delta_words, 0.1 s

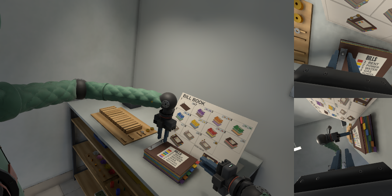R 271 468 576, -53 7 85, 5 100 -5, 14. L 136 530 814, 0 100 0, 73 0 -69, 28. Base. Camera 605, 4 36 93, 99 -10 0

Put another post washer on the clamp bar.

R right 0 L left 7 up 17 away 11 ccw 4 B500500500
